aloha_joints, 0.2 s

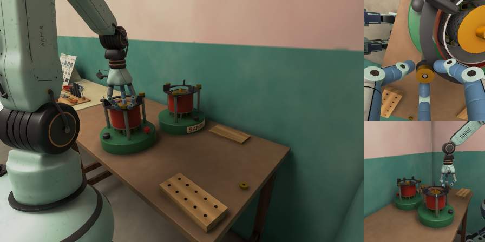R joints -15 -4 127 -3 49 37, 310 84 221, 0 0 -100, 94 -34 0, 32, tips 0 -24 147, 21 12 147, -21 12 147. Torso joints 239. Base. Camera -246 -485 506, 79 44 -43, 48 -88 -2
[-0.263, -0.078, 2.212, -0.057, 0.847, 0.642, 0.23, 0.000, -0.024, 0.147, 0.021, 0.012, 0.147, -0.021, 0.012, 0.147, 0.239, 0.000, 0.000, 0.000]

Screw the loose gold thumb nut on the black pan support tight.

[-0.262, -0.078, 2.212, -0.056, 0.847, 0.155, 0.23, 0.000, -0.024, 0.146, 0.021, 0.012, 0.146, -0.020, 0.012, 0.146, 0.239, 0.000, 0.000, 0.000]
